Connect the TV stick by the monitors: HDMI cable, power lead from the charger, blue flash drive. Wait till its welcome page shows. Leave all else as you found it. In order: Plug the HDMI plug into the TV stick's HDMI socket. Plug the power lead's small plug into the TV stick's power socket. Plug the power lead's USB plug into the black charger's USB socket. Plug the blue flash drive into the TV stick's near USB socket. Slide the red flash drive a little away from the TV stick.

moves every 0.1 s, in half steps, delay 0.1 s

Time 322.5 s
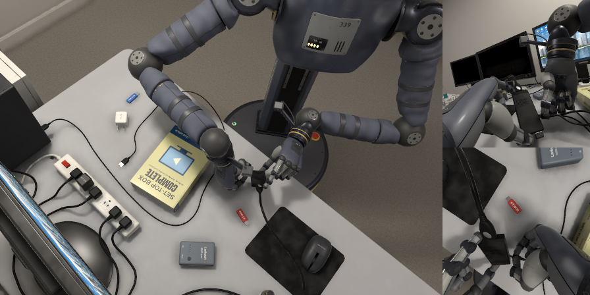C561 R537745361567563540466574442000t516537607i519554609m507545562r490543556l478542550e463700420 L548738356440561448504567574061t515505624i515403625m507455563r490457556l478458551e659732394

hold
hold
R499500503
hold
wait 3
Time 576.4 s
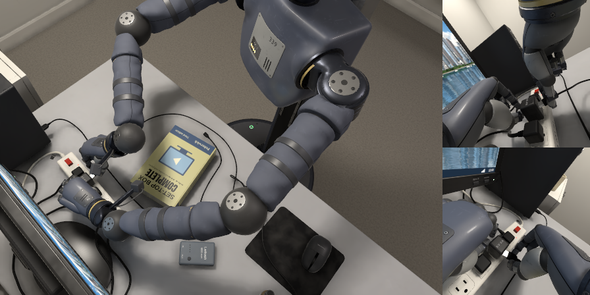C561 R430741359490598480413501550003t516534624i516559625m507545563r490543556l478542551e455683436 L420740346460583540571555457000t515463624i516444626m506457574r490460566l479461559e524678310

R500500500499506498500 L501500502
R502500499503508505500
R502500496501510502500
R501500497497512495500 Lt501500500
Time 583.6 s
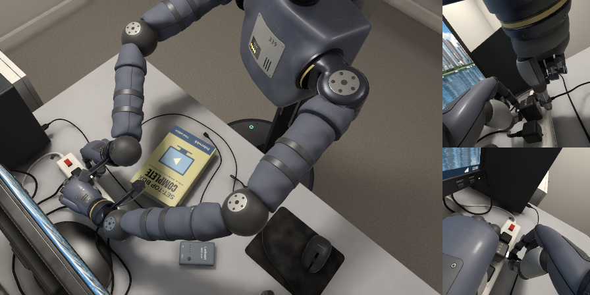C561 R430741358486598484425500567002t514535624i516559625m507545563r490543556l478542551e460683428 L421740346459583539571555457000t514462624i516444626m506457574r490460566l479461559e525677309

R498496497498500501500 L504500510
R499496494502504503500
R499498494501502502500 L505500508t509500500
R497498495497498499500
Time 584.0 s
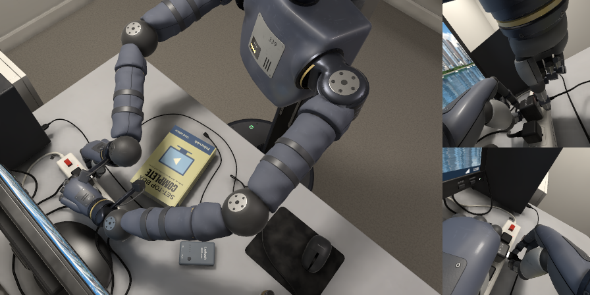C561 R430741357485598485426499568002t514535624i516559625m507545563r490543556l478542551e461683427 L421740346459583539571555457000t514463624i516444626m506457574r490460566l479461559e525677309

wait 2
Lt510500500
hold
Rt508528487i506471486
R497496495497502499500t508533484i507467482 L506502510
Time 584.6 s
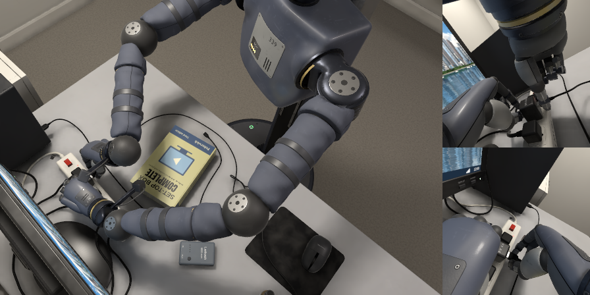C561 R430741358486598484426500567002t514535624i516559625m507545563r490543556l478542551e460683427 L421740346459583539571555457000t514463624i516444626m506457574r490460566l479461559e525677309

R496496493496502498500t508534483
R497498492498500501500i508466481 L507500512
R497498492500498504500t509533484 Lt511500500
R497496492498498501500 L509500514
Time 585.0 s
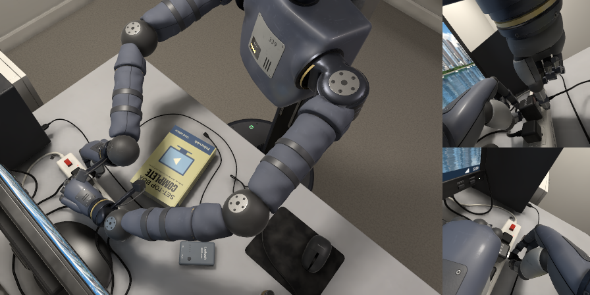C561 R430741357486598484427501568001t513536624i516559625m507545563r490543556l478542551e461683427 L421740346459583539571555457000t514462624i516444626m506457574r490460566l479461559e526677309

R496496490496500498500
L509502514
R496496490 L510502515t512501500i500500499
Lt513501500
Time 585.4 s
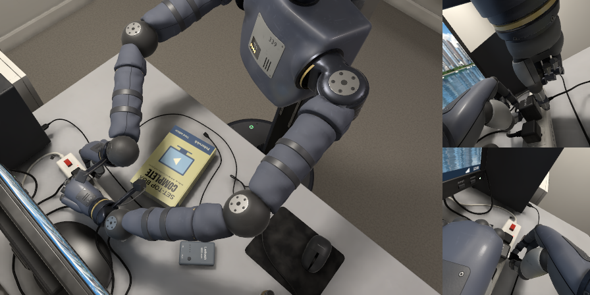C561 R429741357487598484427502568001t513536624i516559625m507545563r490543556l478542551e461683427 L421740346459583539571555457000t513462624i516444626m506457574r490460566l479461559e526677309

Rt512533484 Lt513501501
L507502515t514501501
hold
Rt513538479i509461476
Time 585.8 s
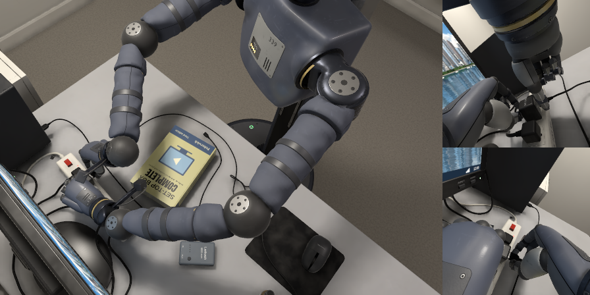C561 R429741357487598484427502568001t512536624i516559625m507545563r490543556l478542551e461683427 L421740346459583539571555457000t513462624i516443625m506457574r490460566l479461559e526677309

R496496490499496503500t513541476i510458473 Lt515501500
Rt514542475i511458472 L508502516i500501500
R495496489497500502500i511457471 L509502518
R494494490494502499500 Lt516501500
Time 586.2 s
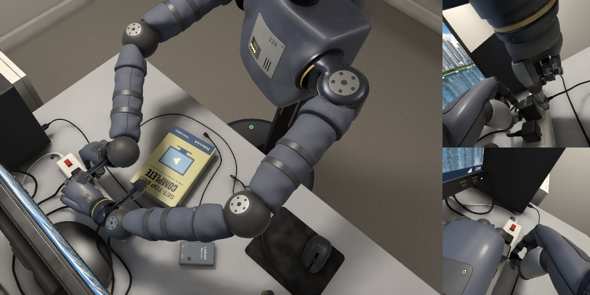C561 R429741357487598485426501567000t513537623i515560625m507545563r490543556l478542551e461683426 L421740346459583538571555457000t513462624i516443625m506457574r490460566l479461559e526677308

R494494490497500502500t509541475i510456471 L510502520i500501500
R493494488500498504500 Lt516502500
R493494488499498503500 L510502520t517502500
R494494490496498500500 Li500501500
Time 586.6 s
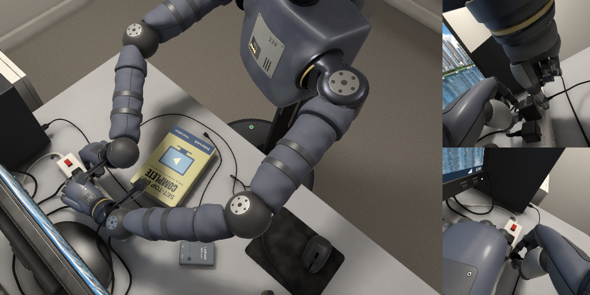C561 R429741356486598485426500568000t508539622i515562625m507545563r490543556l478542551e462683426 L422739346459583538571555457000t514463624i516443625m506457574r490460566l479461559e526677308

Rt517537478 L507502519
hold
Lt515499499
hold
Rt518535480i510457474
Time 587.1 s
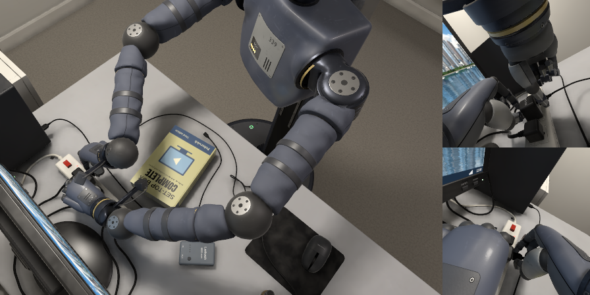C561 R429740356487598484427501568000t505540621i515562625m507545563r490543556l478542551e461683426 L422740346459583538571555457000t516464624i516444625m506457574r490460566l479461559e527677308

R497496492t518529486i508462481 L506502517t514499500i500499501
R499496494t518525489i507466484 L503502517t514498500i500499500
Rt517522491i506469487 L501502513
R501498494t516521492i505472488 L500502512t513498499
Rt515520492i505474489 L499502510
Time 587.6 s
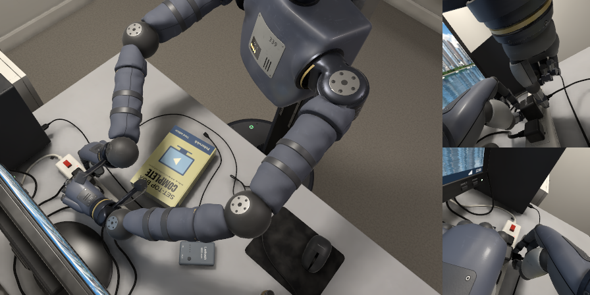C561 R429740356486598484426501568000t508539622i515561626m507545563r490543556l478542551e461683426 L422740346459583539571555457000t516464625i516444625m506457574r490460566l479461559e526677308

Rt514519493i504475490 L499502510t512497499
R500498496t514518493i504476490 L498502508t511497499
R500500496 L498502508t510496499
R499500494t510517494i498475489 Lt509496499
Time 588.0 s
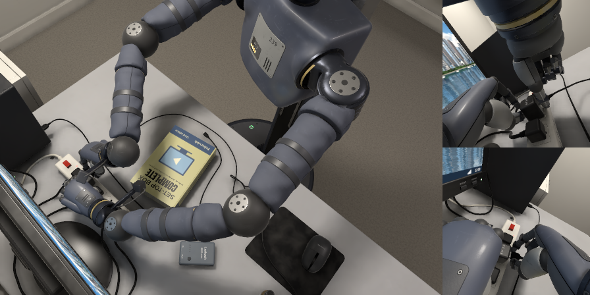C561 R429740357486598484426501568000t513538623i523561626m507545563r490543556l478542551e461683427 L421740345459583539571555457000t518464625i516444625m506457574r490460566l479461559e525677309

hold
Rt510517494i499476490
Ri503479492 Lt507495499
hold
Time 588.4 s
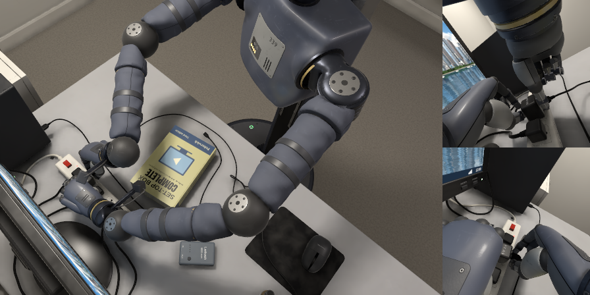C561 R429741356486598483426501567002t513536624i515561626m507545563r490543556l478542551e461683427 L421740346459583539571555457000t518464625i516444625m506457574r490460566l479461559e525677309

R501498497 L498500508t506495499
L497500507t505495499
R500500500 L496500505
L498500504t504496499
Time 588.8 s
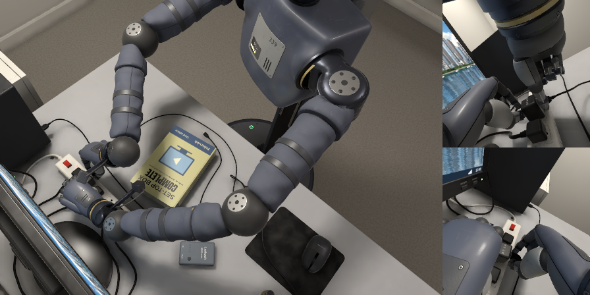C561 R429740357486598483426501567002t514536624i516561626m507545563r490543556l478542551e461683427 L420740346460583539571555457000t519462625i516444625m506457574r490460566l479461559e525678310

L498500504t503497499
Rt507519492i503480492 Lt502497499
Lt501498499
Lt500498499
Rt505514495i502485495 Lt500499499
Rt502505499i501495499 Lt500499499
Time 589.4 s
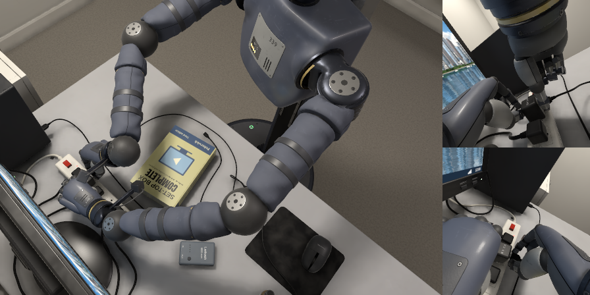C561 R429741357486598483426501567002t515536624i516560626m507545563r490543556l478542551e461683427 L420740346460583540571555457000t517461624i516444625m506457574r490460566l479461559e524678310

Rt500499500i500501500 Lt499500500
Rt501498500i500502500 L500500500
Rt501497500i500503500
Rt501497500i500503500 Lt499500500
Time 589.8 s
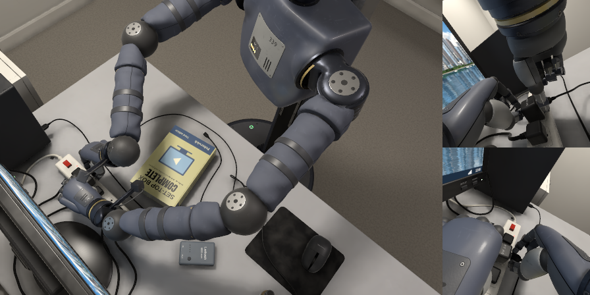C561 R429740357486598483426501567005t514534624i516563626m507545563r490543556l478542551e461683427 L420740346460583540571555457000t516461624i516444625m506457574r490460566l479461559e524678310

Rt500497500 Lt499501500
Ri499501499m500499504r500499502l500499501
Rt500498500m500499506r500498506l501498505
Rm500500506r500499505l500499503 Lt499501500
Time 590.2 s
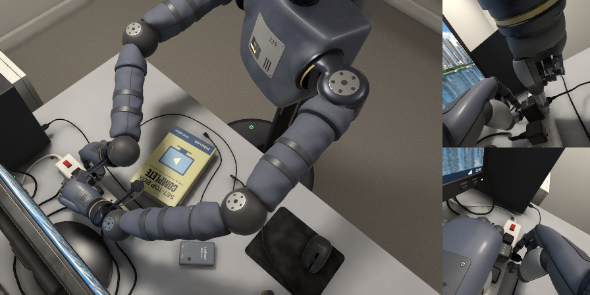C561 R429740356486598483426502567009t515530624i515565625m507544566r490542558l478541553e461683427 L420740346460583540571555457000t516462624i516444625m506457574r490460566l479461559e524678310

Rm500500507r500499503l501499505
Ri500499500r500498504l501499504
Rm500499503
Rt500494500i499504500m499500502r500499503l500500502
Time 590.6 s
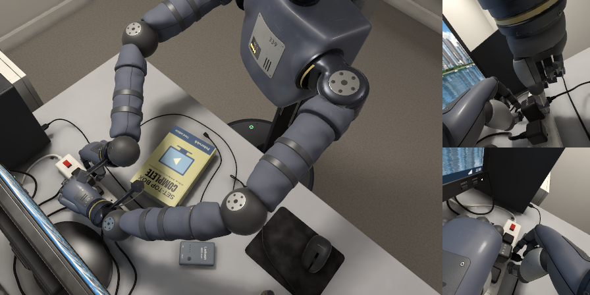C561 R429741356486598483426502567010t515529624i515565625m507543573r490539564l479539558e461683427 L420740346460583540571555457000t515463624i516444625m506457574r490460566l479461559e524678310

L500500500500502500500
R502500503i500504500r500501501l500500501 L498500501500504500500
R509500514495500503500r500501501 L497498502500506500500
R514500522491498508500 L498498501500506500500
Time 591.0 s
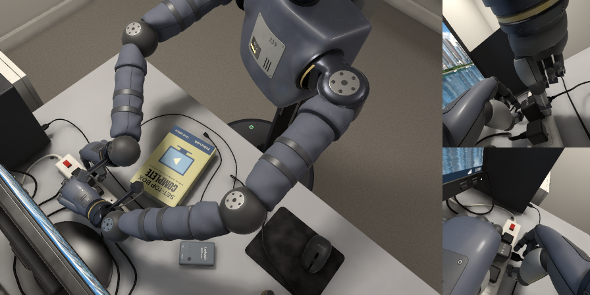C561 R430740357486597482426502567018t515524624i515569625m506544574r490540565l479539559e461683427 L420740346461582540570555455000t515463624i516444625m506457574r490460566l479461559e524678311

R514500522487496513500e478504540 L499500503500506500500
R512500519485496517500 L499500503500506500500
R510500515483496515500 L498500501500504500500
R507500512485496514500 L498500501500504500500
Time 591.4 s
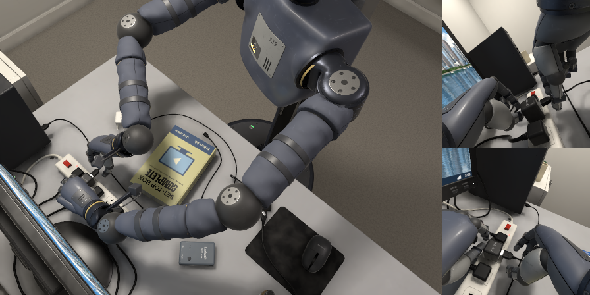C561 R433740361476592470424501565018t515524624i515570625m506544574r490540566l479539559e455685438 L419740347462582542568556452000t515463624i516444625m506457574r490460566l479461559e522678313

R505500508489496512500
R507500507491498508500 L498500501500502500500
hold
R501500502
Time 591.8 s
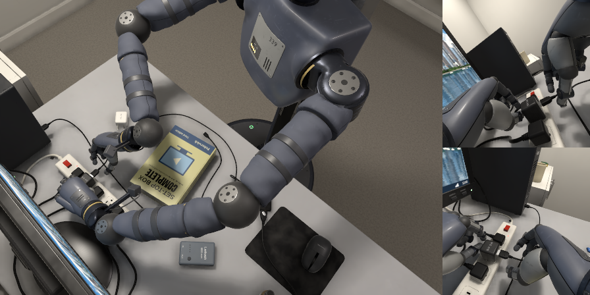C561 R433740363470588463423500563018t515524624i515570625m506544574r490540566l479539559e454687441 L419740347463582543567555451000t515463624i516444625m506457574r490460566l479461559e521678314

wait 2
Rt500499501i499502501
Rt500492502i499511502
Rt500479502i499523501
Rt500471499i500529498
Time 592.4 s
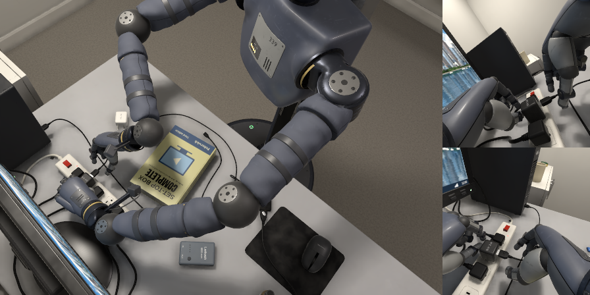C561 R433740363471588464423500563033t514515626i514582627m506544574r490540566l479539559e454687441 L419740347463582543567555451000t515463624i516444625m506457574r490460566l479461559e521678314

Rt501473497i501523496
Ri501513497
hold
hold
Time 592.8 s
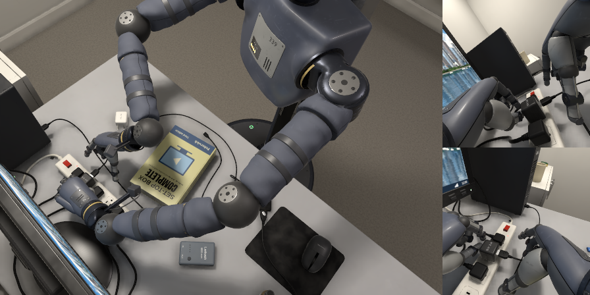C561 R433740363471588464423500563072t515488623i515606624m506543574r490540566l479539559e454687441 L419740347463582543567555451000t515463624i516444625m506457574r490460566l479461559e521678314

hold
R500500500t500508501i500492502
Rt500511501i500488502
Rt500514501i500488501
Rt500511496i500488494
